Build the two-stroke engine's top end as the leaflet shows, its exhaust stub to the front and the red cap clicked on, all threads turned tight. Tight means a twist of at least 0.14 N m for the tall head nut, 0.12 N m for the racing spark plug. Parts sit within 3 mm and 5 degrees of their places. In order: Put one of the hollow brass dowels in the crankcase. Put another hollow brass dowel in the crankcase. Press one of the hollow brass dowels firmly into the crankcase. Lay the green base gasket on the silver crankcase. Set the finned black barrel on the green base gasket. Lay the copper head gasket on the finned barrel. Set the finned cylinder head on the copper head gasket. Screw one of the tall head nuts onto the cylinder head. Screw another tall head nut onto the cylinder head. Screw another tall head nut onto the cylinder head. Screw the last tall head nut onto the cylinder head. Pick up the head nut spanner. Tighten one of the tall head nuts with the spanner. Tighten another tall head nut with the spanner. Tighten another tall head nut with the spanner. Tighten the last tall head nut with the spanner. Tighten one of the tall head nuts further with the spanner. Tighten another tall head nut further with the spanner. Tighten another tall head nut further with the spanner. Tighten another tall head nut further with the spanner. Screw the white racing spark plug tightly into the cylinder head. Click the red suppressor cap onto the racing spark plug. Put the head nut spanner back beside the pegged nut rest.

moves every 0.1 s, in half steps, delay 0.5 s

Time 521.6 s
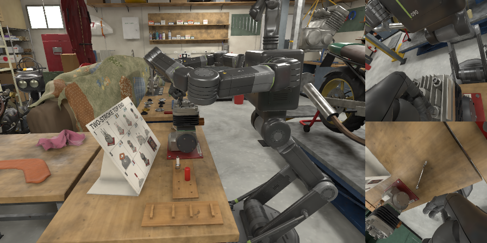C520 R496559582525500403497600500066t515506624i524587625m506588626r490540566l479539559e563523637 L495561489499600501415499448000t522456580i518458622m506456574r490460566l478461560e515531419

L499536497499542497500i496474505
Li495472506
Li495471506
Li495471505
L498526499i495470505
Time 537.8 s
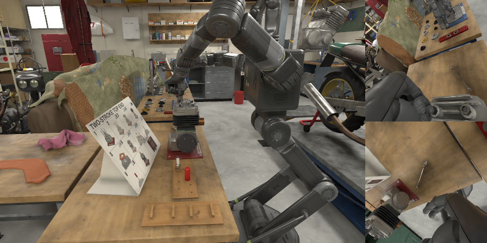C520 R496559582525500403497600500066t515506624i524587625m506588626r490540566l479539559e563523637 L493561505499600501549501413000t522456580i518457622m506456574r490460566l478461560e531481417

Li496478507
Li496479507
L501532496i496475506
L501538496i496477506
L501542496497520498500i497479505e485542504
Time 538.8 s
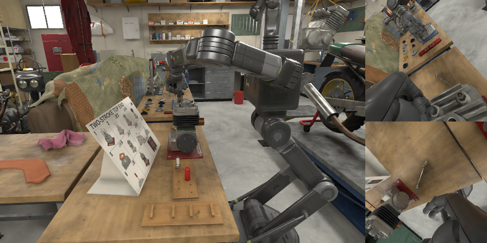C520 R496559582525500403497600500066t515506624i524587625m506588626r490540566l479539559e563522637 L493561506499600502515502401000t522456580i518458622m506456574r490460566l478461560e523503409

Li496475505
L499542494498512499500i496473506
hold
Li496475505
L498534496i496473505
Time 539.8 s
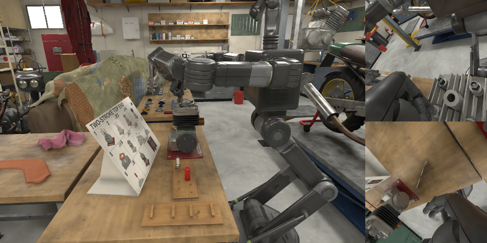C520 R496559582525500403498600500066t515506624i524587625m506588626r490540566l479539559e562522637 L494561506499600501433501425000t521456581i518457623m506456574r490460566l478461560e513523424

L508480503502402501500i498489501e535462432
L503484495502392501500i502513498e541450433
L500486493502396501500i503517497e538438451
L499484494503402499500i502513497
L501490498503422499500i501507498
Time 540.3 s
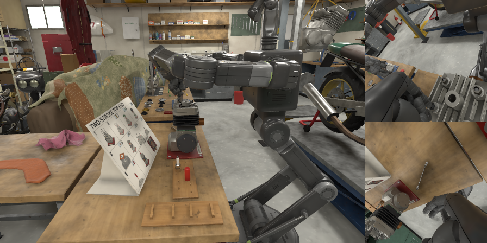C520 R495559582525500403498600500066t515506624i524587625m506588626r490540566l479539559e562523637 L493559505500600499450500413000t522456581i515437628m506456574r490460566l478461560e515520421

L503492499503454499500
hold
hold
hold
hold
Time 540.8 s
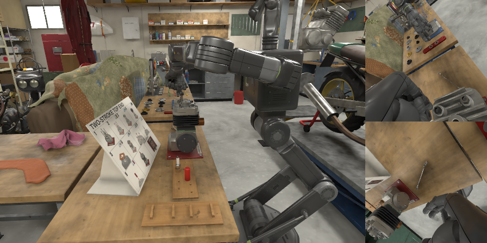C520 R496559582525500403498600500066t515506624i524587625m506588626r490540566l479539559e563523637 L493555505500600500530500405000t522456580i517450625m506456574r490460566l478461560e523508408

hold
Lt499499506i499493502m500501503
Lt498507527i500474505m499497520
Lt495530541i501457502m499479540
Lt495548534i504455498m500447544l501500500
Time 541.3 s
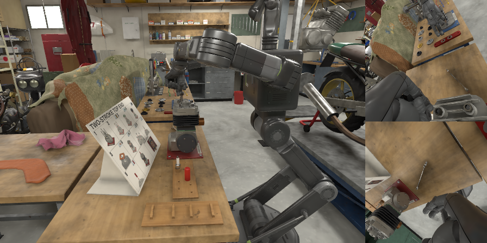C520 R495559582525500403498600500066t515506624i524587625m506588626r490540566l479539559e563523637 L493555505500600500542500409000t522456580i517452625m506456574r490460566l478461560e525504407

Lt497543516i506467495m501446527
Lt499528501m501461508
Lt499513498i503492498m501483500
hold
hold
Lt500496501i501504501m500503500
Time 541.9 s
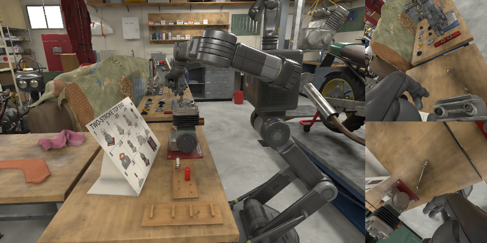C520 R495559582525500403498600500066t515506624i524587625m506588626r490540566l479539559e563523637 L493555505500600500542500409045t517483622i518413628m505434617r490460566l478461560e525504407

Lt500494501i501508501m500505500
Lt500492501i500507501m500505500
Lt500494500i500505500m500505500
Lt500495500i500504500m500505500
Lt500495500i500504500m500505500
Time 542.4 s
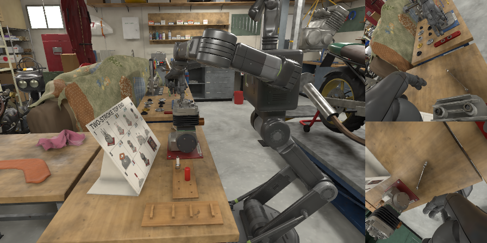C520 R495559582525500403498600500066t515506624i524587625m506588626r490540566l479539559e563523637 L493555505500600500542500409096t515512623i523394624m506394625r490460566l478461560e525504407

Lt500495500i500504500m500505500
Lt500495500i500504500m500505500
Lt500495500i500504500m500505500
Lt500495500i500504500m500505500
Lt500495500i500504500m500505500
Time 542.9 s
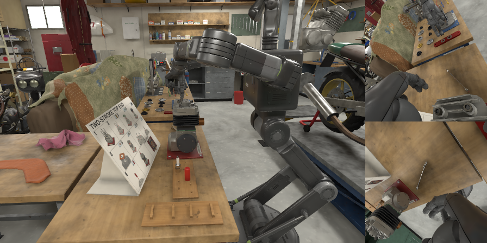C520 R495559582525500403498600500066t515506624i524587625m506588626r490540566l479539559e563523637 L493555505500600500542500409084t515502624i524405626m506402625r490460566l478461560e525504407

Lt500495500i500504500m500505500
Lt500496500i500504500m500505500
Lt500496500i500504500m500505500
Lt500496500i500504500m500505500
Lt500496500i500505500m500505500
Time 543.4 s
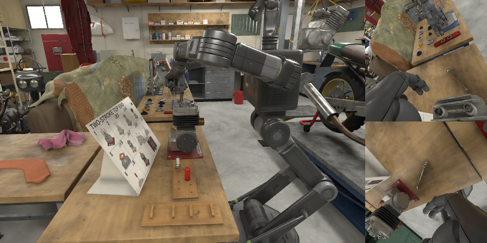C520 R495559582525500403498600500066t515506624i524587625m506588626r490540566l479539559e563523637 L493555505500600500542500409069t515494624i524411626m506410625r490460566l478461560e525504407

Lt500496500i500505500m500505500
Lt500496500i500505500m500505500
Lt500496500i500505500m500505500
Lt500496500i500505500m500505500
Lt500496500i500506500m500505500
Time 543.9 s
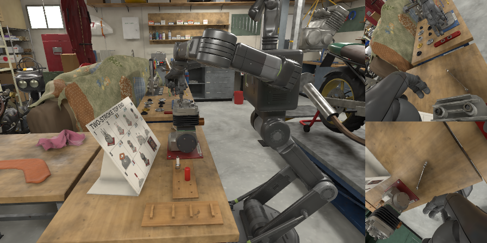C520 R495559582525500403498600500066t515506624i524587625m506588626r490540566l479539559e563523637 L493555505500600500542500409055t515488624i524418626m506418625r490460566l478461560e525504407

Lt500496500i500506500m500505500
Lt500496500i500506500m500505500
Lt500496500i500506500m500505500
Lt500496500i500506500m500505500
Lt500496500i500506500m500505500
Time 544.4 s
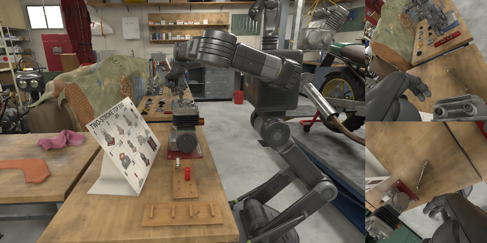C520 R495559582525500403498600500066t515506624i524587625m506588626r490540566l479539559e563523637 L493555505500600500542500409041t515482624i524426626m506426625r490460566l478461560e525504407

Lt500495500i500506500m500505500
Lt500495500i500506500m500505500
Lt500495500i500506500m500505500
Lt500495500i500506500m500505500
Lt500495500i500507500m500505500
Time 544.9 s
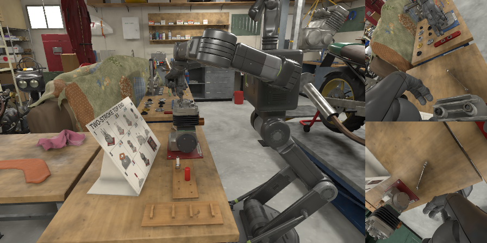C520 R495559582525500403498600500066t515506624i524587625m506588626r490540566l479539559e563523637 L493555505500600500542500409026t515476624i524435626m506434625r490460566l478461560e525504407

Lt500495500m500505500
Lt500495500m500505500
Lt500495500m500505500
Lt500495500
Lt500495500
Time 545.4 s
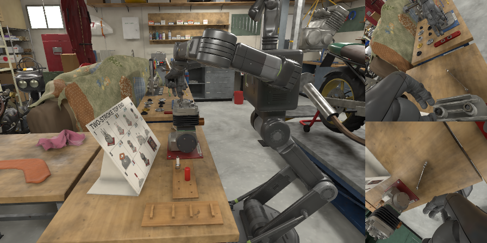C520 R495559582525500403498600500066t515506624i524587625m506588626r490540566l479539559e563523637 L493555505500600500542500409011t515468624i524445626m506442625r490460566l478461560e525504407

Lt500493497i499503498m500503498r500500499
Lt501482493i497509496m499508495r500500498l501499498
Lt503476489i497511494m499511493r500500497l501499497
Li497510495r500500497
L504506498t502485494i499504498m499505497r500500497l501500497
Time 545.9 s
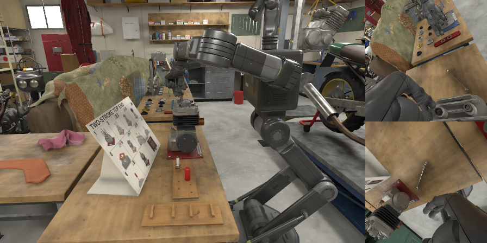C520 R495559582525500403498600500066t515506624i524587625m506588626r490540566l479539559e563523637 L493555505500600500542500409000t515461625i524450626m506449626r490460566l478461560e525504407

L507520497t501495498i500500499m498501500r500500497
L507530497t500499499i501500500m499499501r500500497l500500498
L505530496r500500497l500500498
L504524498i500501500r500499498l500499499
L504522498r500498499
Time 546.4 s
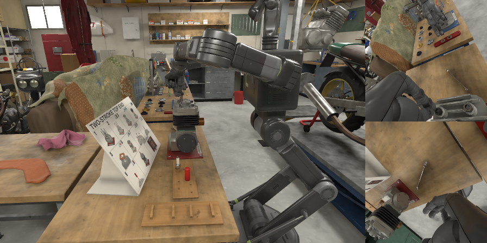C520 R495559582525500403498600500066t515506624i524587625m506588626r490540566l479539559e563523637 L493555505500600500542500409000t515458624i523453625m507452624r490460563l479461557e525504407

L503526495r500499500
L505534493t503477490i497510495m499508496r500500501l500500501
L503538495497500498500t507459473i492523487m498519488
Lt510450460i489528482m497524483r500499499l500499499
Lt510453463i489526484m498522484r500499498l501499498
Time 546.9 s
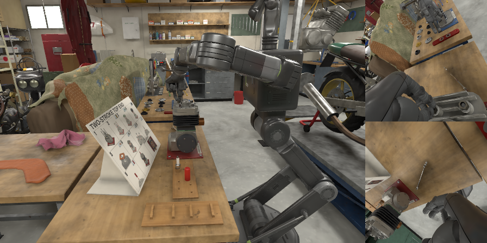C520 R495559582525500403498600500066t515506624i524587625m506588626r490540566l479539559e563523637 L494560505500600501542501409000t515459623i524450626m506451624r490460559l479460554e524506407

L498534499t510452463m498523484r500499497
Ll500499498
L499534497498506496500t510453462r500499498e497506501
L498534499498532496500e489530505
L499536502498562496500e479576505
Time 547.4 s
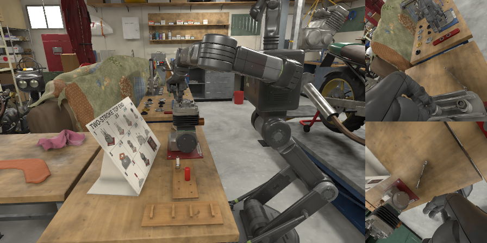C520 R496559582525500403497600500066t515506624i524587625m506588626r490540566l479539559e562523637 L494561505498600501542502409000t514456622i524454624m505454622r490459560l478459554e524507407

L499536502497588498500e468622519
L499536502497604498500e462624542
L499536502499600497500e465590554
L499534502501566496500
hold
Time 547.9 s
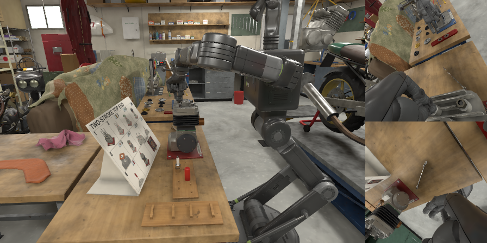C520 R496559582525500403497600500066t515506624i524587625m506588626r490540566l479539559e563523637 L494561505499600501536501407000t514455622i523456623m505455622r490457556l478458551e524507407

L499534504499508497500
hold
hold
L501538506497550498500
L501540506497598498500
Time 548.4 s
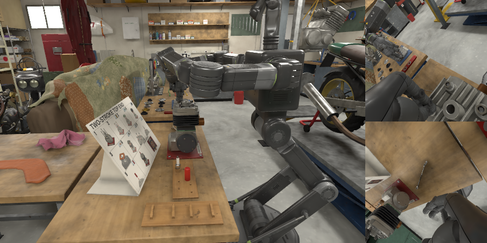C520 R496559582525500403498600500066t515506624i524587625m506588626r490540566l479539559e562523637 L494561504499600501469500405000t514456622i523457623m505456621r490457556l478458551e517525414

L503542507497632498500e464522613
L503540507498636496500e470510622
L504540505498638496500e477478622
L504540505498630496500e488452610
L507540507498588496500e495460574
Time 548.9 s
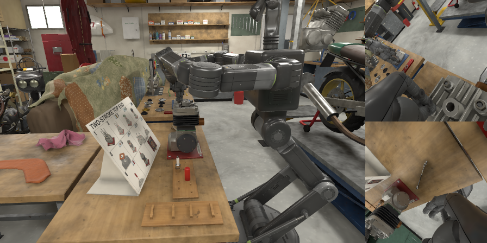C520 R496559582525500403497600500066t515506624i524587625m506588626r490540566l479539559e563523637 L494561504498600501459500409000t514456622i523457623m505455621r490457556l478458551e516526417

L508540510498542496500m498520486e498488542
L509538511
hold
hold
L511518512
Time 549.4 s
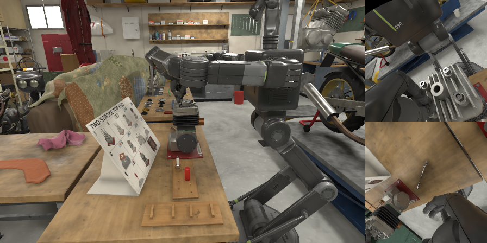C520 R496559582525500403498600500066t515506624i524587625m506588626r490540566l479539559e562522637 L494561503498600501400498490000t515456622i523457623m505456621r490457556l478458551e510520442

L512498511499500494500
L515488506501478496500
L523480499502450497500e506494446
L532480488503416499500e515492401
L536484476500394500500t500502502i501493502m501493504r499500501l501501501e527492373
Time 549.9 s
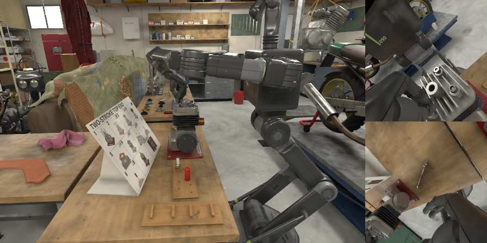C520 R496559582525500403498600500066t515506624i524587625m506588626r490540566l479539559e562522637 L494561503498600500400498508000t515456622i523457623m505456620r490457556l478458551e510516446

L530492467501382498500r500501504l501502504e539488362
L525496466503378499500t501501501i500496501m501496503r500502506l501502505e552482361
L526496469503376499500t506461475i493520489m498518488r500501503l500501503e564474372
L529496472503378499500t509452462i491527484m497524482r500500499l500500499e572468384
L530494474503384499500t507459471i492523487m498519486e576454404
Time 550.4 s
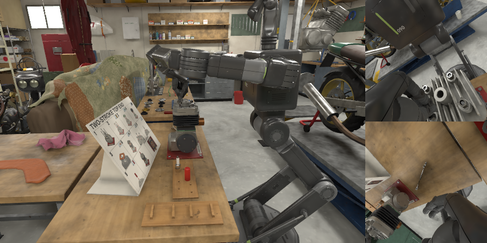C520 R496559583525500403498600499066t515506624i524587625m506588626r490540566l479539559e563523637 L497559503499600499404499471000t515456623i523457623m505456621r490457556l478458551e511515437

L527494475503392499500t504472482i495516492m498514491r500499497l501499498
L523496477503402499500t502483490i497509496m499509495r500499497l500499498e566432453
L522496479503410499500t500490494i499506498m498505498l500499498e559424475
L521496480500416500500t498497497i500503499m497501500r500499497l500499498
L518496481500420500500t498495496l500499498
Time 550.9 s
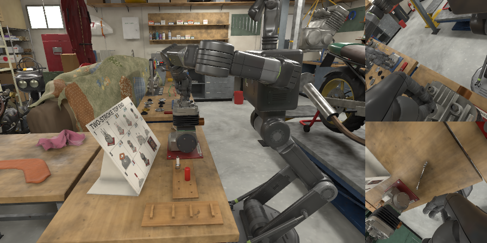C520 R495559582525500403498600500066t515506624i524587625m506588626r490540566l479539559e563523637 L503558496500600499472499404000t515451622i524452625m506453624r490459560l478460555e524510406

L517498482500426500500t499503500i500499501m500497502r499499498l500499498
L512498486502446501500t499504500i500498501m500496502l500500499
L506498492r500500502l501501502
Lr500501503l501501503
L499498497501498498500i500501500r500501504l501501503
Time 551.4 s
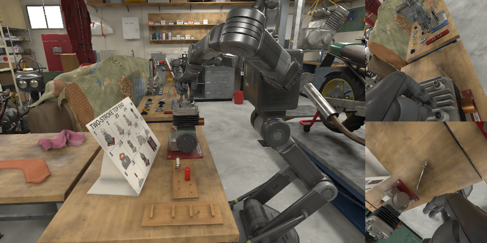C520 R496559582525500403498600500066t515506624i524587625m506588626r490540566l479539559e563522637 L508557491500600500546500411000t515453621i525451625m504453624r490457556l478458551e539494395

Lt499498500i500502500m500501500r500501503l500501502
Lt502476489i496513494m500513493l500501502
L501502498t505462475i493521488m498520486r500500499l501500500
L502514497t503470481i494513492m496516489r500499497l501499498
L502526497t501478487i497508496m495512493
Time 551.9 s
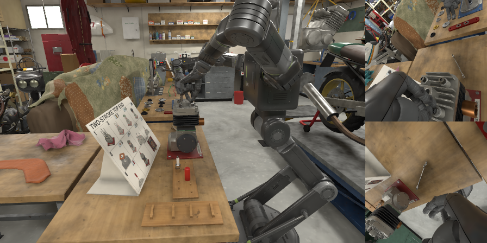C520 R496559582525500403498600500066t515506624i524587625m506588626r490540566l479539559e562522637 L510557489499600500570501429000t515456621i525449626m504450626r490458558l478459552e542488396

L503532495t502487492i501506498m494508496r500499497l500499498
L502530497t500496496i502502500m494504498l500500498e489508505
L503536492t499504500i500496502m496499502r500499498l500499498
L503540492497500498500t499508502i500499501m500498505l500499499
L505538489t499503501i499502499m500498505r500500502l500500501
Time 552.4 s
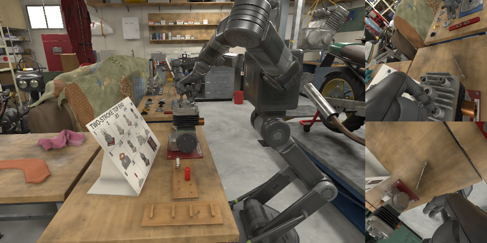C520 R496559582525500403498600500066t515506624i524587625m506588626r490540566l479539559e563522637 L510559489500600500571500429000t514452620i521452624m509449626r490458558l479459553e542488396

Lt499501502i499504499r500502504l501502504
Li498503499m500498504r500502505l501502505
L508538488t500500502r500501505
Lt500500502m501499503l500501503
Lt500500502i498504499
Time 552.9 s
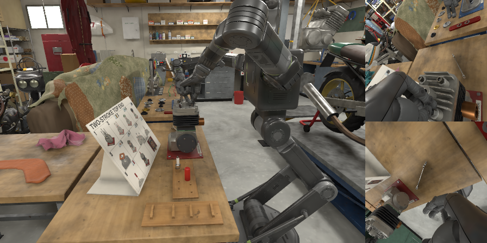C520 R496559582525500403498600500066t515506624i524587625m506588626r490540566l479539559e563522637 L509561490497600501570503429000t516454619i526451625m504455621r490457555l478458550e540489397

L508540488497518493500i497505498m501500502r500501501e496508499
L508542488497544493500t499500502e500512493
L507542490497564493500m500500502e494540481
L505542489496570495500t500500502m501501501e479580471
L505542489496576495500e465612473
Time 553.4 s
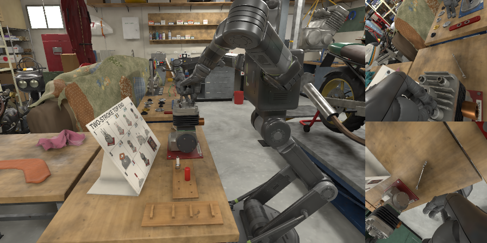C520 R496559582525500403498600500066t515506624i524587625m506588626r490540566l479539559e562522637 L509561490497600501570503429000t516452620i526451625m505454622r490459562l479460556e540489397

L504542491496582495500i497503498m501499501e458622483
L504542491496586495500t500501501e452626499
L504542491495598497500t500500501i496506498m500503499e446614522
L504542491494612498500t500499501i497507497e438586547
L507542490495594497500t499504503i497510497m500504500e449552550
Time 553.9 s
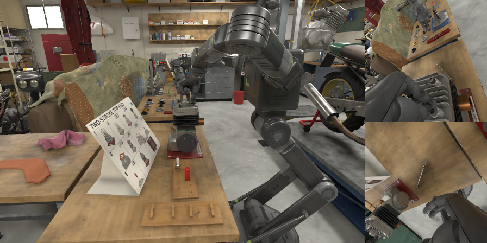C520 R496559582525500403498600500066t515506624i524587625m506588626r490540566l479539559e562523637 L510561489498600501537502407000t516449620i526450625m506454622r490460563l478461557e541494394

L505542489495554497500
L506542487i497508497m500502499
Lt499504502i496510496m500504498
hold
L505534489
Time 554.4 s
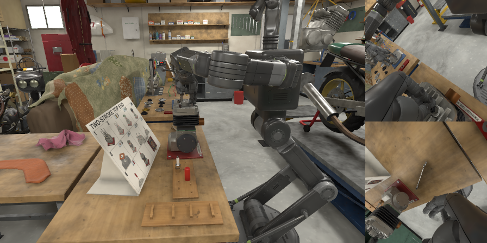C520 R496560583525500403498600500066t515506624i524587625m506588626r490540566l479539559e563522637 L509561490498600502462501407000t516447620i526446627m506451624r490460563l478461557e530517395

L508514488i496511497
L505494489497494498500
L503476492498468499500
L501466496500450500500t498505502i496506498m500501499e525468474
L503470499499458502500i497503499m500499500r500500501l500500501
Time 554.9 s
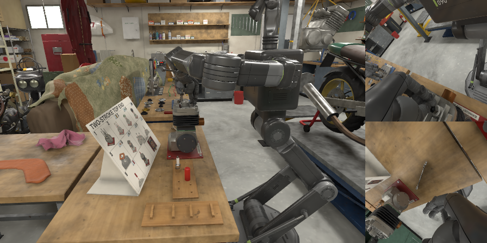C520 R496559582525500403498600500066t515506624i524587625m506588626r490540566l479539559e562522637 L509561490499600502451501413000t516446620i527446627m506451625r490460563l478461557e527518399

L504486501i497504498m500499500
L502498501500496500500t499501501i497506498
Lt499499500i497507497m500501499l501500500
Lr500500499l501500499
Lt499499499
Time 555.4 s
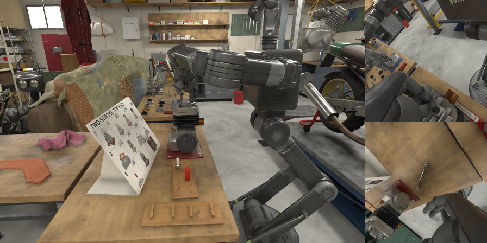C520 R495559582525500403498600500066t515506624i524587625m506588626r490540566l479539559e562522637 L510557489500600500470500405000t517450621i526448626m506453624r490460563l478461557e529516396

Lt506499499i501494502m500497501r499500500
Lt528488492i507466502m501471509r499501514l500500503
Lt541476480i505434490m502430504r497481547l498497526
Lt536464467i504425472m498409482r493431552l490468546
Lt511460461i497449473m497429470r493400518l483423528
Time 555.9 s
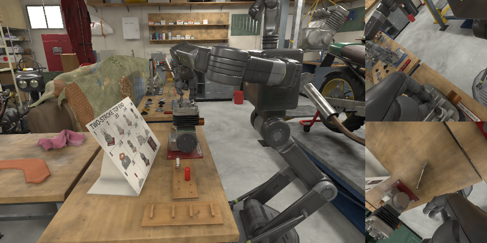C520 R495559582525500403498600500066t515506624i524587625m506588626r490540566l479539559e563522637 L509556489500600500474500404000t517449621i525447626m506453624r490460563l479461557e530514396

Lt499472472i496475480m497467478l483422499
Lt498485483i496492491m499490490r500472488l489453481
Lt502497496i494506506m500501501r500494495
Lt501511508i490535524m499535518r501518511l500503503
Lt492527515i489567528m500586510r503563511l504535518
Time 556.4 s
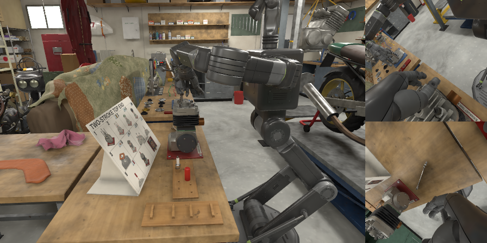C520 R495559582525500403498600500066t515506624i524587625m506588626r490540566l479539559e562522637 L510556489500600500474500404035t561419596i532371611m506368621r485416621l476443598e530514396

Lt479540510i494576516m502597469r506590479l513572504
Lt466545497i500558501m502562449r506570454l515572471
Lt475531493i502528496r503529457l508542459
Lt485518496i501509498m500501488
Lt494505498i500504499m500501497r501501493l503501492
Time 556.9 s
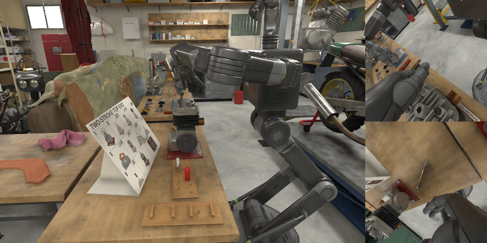C520 R495559582525500403498600500066t515506624i524587625m506588626r490540566l479539559e562522637 L510556489500600500474500404012t558404581i520381618m504374622r483376613l461383591e530514396

Lt497503498r500500494l501500495
L502510494
L501524491
L501530491
L502526497
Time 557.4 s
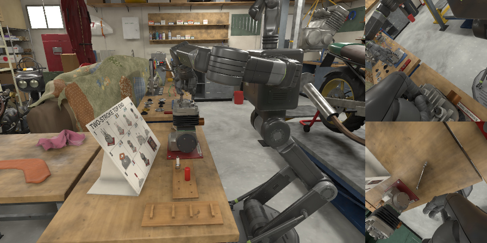C520 R495559582525500403498600500066t515506624i524587625m506588626r490540566l479539559e562522637 L510556489500600500474500404000t523454582i517450625m506456576r490460571l477462564e530514396

L503520499
L503526499
L502534497
L501540496
L500542493t500499500
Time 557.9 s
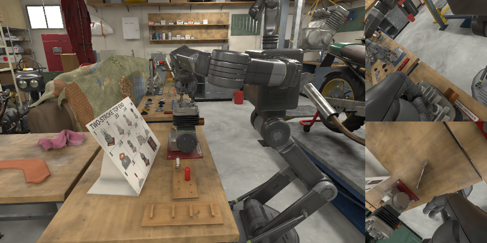C520 R495559582525500403498600500066t515506624i524587625m506588626r490540566l479539559e562522637 L509560488500600500474500404000t521456580i517452625m506457575r490460566l478462560e531516395

Li498491503
Li498489504
Li498487505
L501540488i498486505
L501540488495522497500i498485505
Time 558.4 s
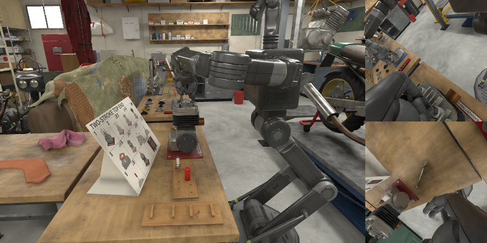C520 R496559583525500403497600499066t515506624i524587625m506588626r490540566l479539559e562522637 L510561490498600502474501403000t521457581i518459622m506457575r490460566l478462560e530517395

L501542491495568497500i497485505e462526542
L502544494495612497500i498487504e439528579
L502542494495634497500i498486505e430528602
L500540493497638498500i497483506e437526607
L498536492498638496500i497482506e444524610
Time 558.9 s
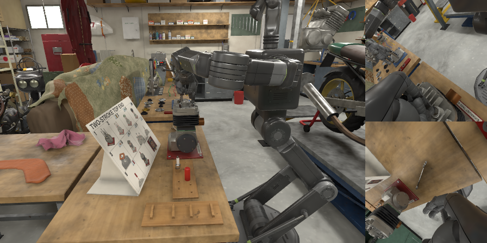C520 R496559582525500403498600500066t515506624i524587625m506588626r490540566l479539559e562522637 L510561490498600502474501404000t521457580i518459622m506457575r490460566l478462560e530517395

L496536492498616496500i496479507e461518589
L495534494499568497500i496479507
hold
L495536497501506498500i496478507
Li496476507
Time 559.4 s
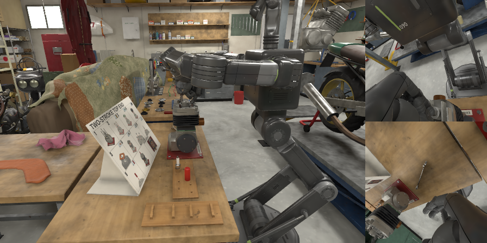C520 R496559582525500403498600500066t515506624i524587625m506588626r490540566l479539559e562522637 L511562490498600500408499462000t521456580i519462620m506457575r490460566l478462560e519519412

L493536495499506497500i496475507
L495536497499544497500i496474507e491488535
L496536495499588497500i496473507e490448561
L498536496499582497500i495470507e492446558
L497536498499544497500i495468507e497478529
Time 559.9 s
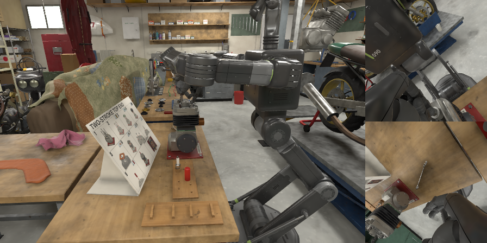C520 R496559582525500403497600500066t515506624i524587625m506588626r490540566l479539559e562522637 L512562490499600500400499502000t521456580i519461621m506457575r490460566l478462560e514519423

Li495470506e496508509
L498538499i495468506
Li495467506
L498528499i495467506e498508503
L498508499i495466506e503484507
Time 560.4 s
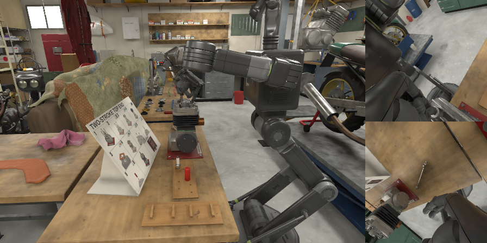C520 R496559582525500403498600500066t515506624i524587625m506588626r490540566l479539559e562523637 L511561489498600499410499543000t521456580i518459622m506457575r490460566l478462560e513510431

L501492503501486496500e508470503
L504486508501456496500e509480487
L508484513501422498500i496472503
L513484523503394499500
L513486533503378499500i496475502
